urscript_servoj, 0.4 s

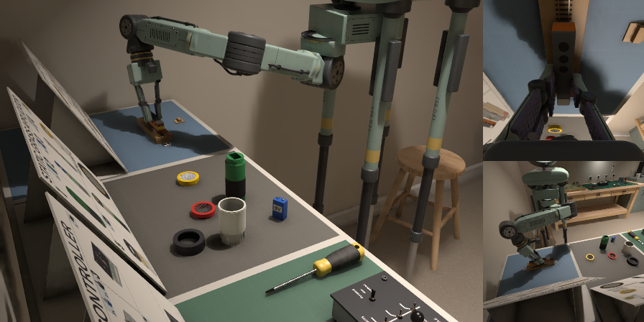R joints -32 108 88 91 -100 -110 23, 734 -57 908, -4 34 -94, -99 -15 -1, 20. Torso joints 583. Camera 939 1224 1404, -31 -83 -45, -94 35 0
servoj([-0.5613, 1.8891, 1.5315, 1.5867, -1.7453, -1.9243, 0.4088])
rq_move(212)
set_torso([0.583])

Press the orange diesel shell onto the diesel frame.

servoj([-0.5608, 1.9073, 1.5383, 1.5803, -1.7639, -1.9203, 0.4162])
rq_move(254)
set_torso([0.582])
